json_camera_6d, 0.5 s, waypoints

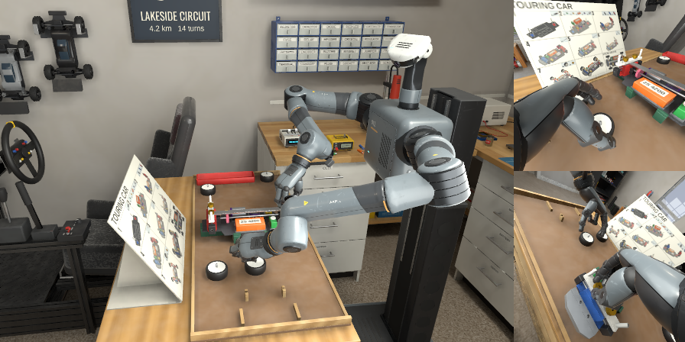R 108 114 1265, -1 91 41, -78 25 -57, 9, tips 17 34 122, 25 59 123, 6 60 122, -13 40 59. L -5 233 1098, 6 51 86, 99 5 -11, 78, tips 17 1 123, 28 -94 125, 6 -94 125, -13 -40 66. Base. Camera 737, 1 -91 -41
{"right": {"position": [0.108, 0.114, 1.265], "rotation": [0.623, 0.327, -0.710, -0.782, 0.254, -0.569], "gripper": 0.009, "thumb": [0.017, 0.034, 0.122], "index": [0.025, 0.059, 0.123], "middle": [0.006, 0.060, 0.122], "ring": [-0.013, 0.040, 0.059]}, "left": {"position": [-0.005, 0.233, 1.098], "rotation": [0.102, -0.857, 0.505, 0.993, 0.055, -0.107], "gripper": 0.078, "thumb": [0.017, 0.001, 0.123], "index": [0.028, -0.094, 0.125], "middle": [0.006, -0.094, 0.125], "ring": [-0.013, -0.040, 0.066]}, "base": [0.000, 0.000, 0.000]}

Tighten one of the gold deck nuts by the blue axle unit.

{"right": {"position": [0.105, 0.114, 1.264], "rotation": [0.508, 0.359, -0.783, -0.862, 0.206, -0.464], "gripper": 0.000, "thumb": [0.021, 0.064, 0.109], "index": [0.024, 0.046, 0.119], "middle": [0.006, 0.049, 0.117], "ring": [-0.013, 0.043, 0.056]}, "left": {"position": [-0.005, 0.234, 1.098], "rotation": [0.101, -0.858, 0.504, 0.993, 0.054, -0.107], "gripper": 0.078, "thumb": [0.017, 0.000, 0.124], "index": [0.028, -0.094, 0.125], "middle": [0.006, -0.094, 0.125], "ring": [-0.013, -0.040, 0.066]}, "base": [0.000, 0.000, 0.001]}
